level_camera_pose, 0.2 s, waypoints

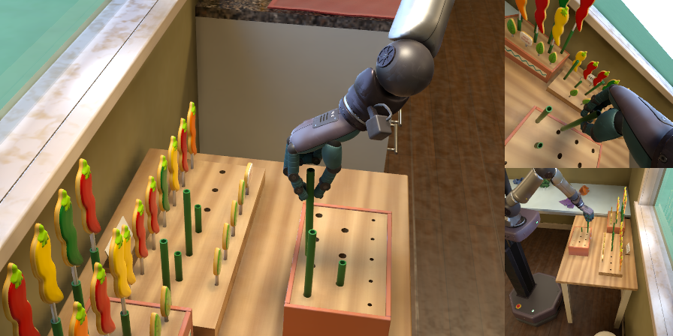R 98 624 873, 0 100 0, -99 0 17, 4, tips 14 35 124, 24 56 126, 6 53 125, -10 41 61, -21 39 56. Base. Camera 863, 1 56 83, 100 -2 0
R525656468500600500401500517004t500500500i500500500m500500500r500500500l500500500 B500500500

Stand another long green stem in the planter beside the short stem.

R526659468500600500401500517000t500503499i499497499m500499500
